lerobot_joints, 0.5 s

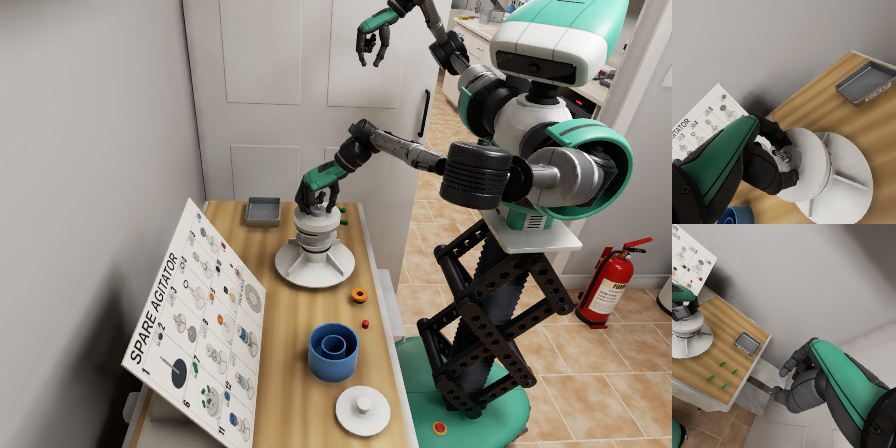R joints 143 78 -91 120 -82 98 -138, 364 -291 464, 0 0 -100, 100 0 0, 7, tips 15 31 124, 15 62 125, 6 44 75, -10 40 66, -21 39 59. L joints 107 29 -107 106 61 -71 85, 510 22 192, 1 0 -100, -100 0 -1, 34, tips 15 -20 124, 24 -69 126, 6 -68 126, -10 -40 66, -22 -39 60. Torso joints 321. Base. Camera 571 923 751, -10 -83 -56, -99 8 6
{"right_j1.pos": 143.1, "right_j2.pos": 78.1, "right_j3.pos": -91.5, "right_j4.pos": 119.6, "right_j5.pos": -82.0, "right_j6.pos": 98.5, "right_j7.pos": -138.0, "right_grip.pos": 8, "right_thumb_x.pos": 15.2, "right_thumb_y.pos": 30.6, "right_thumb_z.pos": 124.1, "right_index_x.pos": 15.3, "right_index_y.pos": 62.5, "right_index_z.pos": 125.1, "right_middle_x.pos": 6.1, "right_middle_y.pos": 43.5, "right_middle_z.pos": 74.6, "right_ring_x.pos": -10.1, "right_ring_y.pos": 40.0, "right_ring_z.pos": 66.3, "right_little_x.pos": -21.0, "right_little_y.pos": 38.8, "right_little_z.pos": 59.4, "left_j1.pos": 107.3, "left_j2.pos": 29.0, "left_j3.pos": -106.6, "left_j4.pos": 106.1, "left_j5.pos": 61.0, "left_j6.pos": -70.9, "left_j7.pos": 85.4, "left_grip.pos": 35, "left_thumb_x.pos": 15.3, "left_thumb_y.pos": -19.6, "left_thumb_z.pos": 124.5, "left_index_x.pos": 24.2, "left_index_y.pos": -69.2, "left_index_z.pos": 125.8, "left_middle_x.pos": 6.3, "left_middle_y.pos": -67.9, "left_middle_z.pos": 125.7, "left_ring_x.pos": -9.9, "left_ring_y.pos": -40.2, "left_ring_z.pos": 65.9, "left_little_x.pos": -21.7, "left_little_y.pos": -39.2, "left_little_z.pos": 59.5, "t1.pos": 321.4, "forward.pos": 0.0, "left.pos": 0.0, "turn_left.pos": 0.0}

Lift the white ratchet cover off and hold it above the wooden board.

{"right_j1.pos": 143.1, "right_j2.pos": 78.2, "right_j3.pos": -91.5, "right_j4.pos": 119.6, "right_j5.pos": -82.0, "right_j6.pos": 98.5, "right_j7.pos": -138.0, "right_grip.pos": 8, "right_thumb_x.pos": 15.2, "right_thumb_y.pos": 30.5, "right_thumb_z.pos": 124.1, "right_index_x.pos": 15.3, "right_index_y.pos": 63.1, "right_index_z.pos": 125.2, "right_middle_x.pos": 6.0, "right_middle_y.pos": 43.3, "right_middle_z.pos": 74.7, "right_ring_x.pos": -10.2, "right_ring_y.pos": 40.5, "right_ring_z.pos": 66.2, "right_little_x.pos": -21.1, "right_little_y.pos": 39.3, "right_little_z.pos": 58.8, "left_j1.pos": 107.7, "left_j2.pos": 29.1, "left_j3.pos": -106.1, "left_j4.pos": 106.2, "left_j5.pos": 61.6, "left_j6.pos": -71.3, "left_j7.pos": 85.0, "left_grip.pos": 17, "left_thumb_x.pos": 16.4, "left_thumb_y.pos": -36.6, "left_thumb_z.pos": 121.3, "left_index_x.pos": 22.9, "left_index_y.pos": -60.5, "left_index_z.pos": 123.6, "left_middle_x.pos": 6.3, "left_middle_y.pos": -63.4, "left_middle_z.pos": 123.1, "left_ring_x.pos": -9.8, "left_ring_y.pos": -40.2, "left_ring_z.pos": 61.4, "left_little_x.pos": -20.1, "left_little_y.pos": -39.2, "left_little_z.pos": 55.1, "t1.pos": 321.4, "forward.pos": 0.0, "left.pos": 0.0, "turn_left.pos": 0.0}
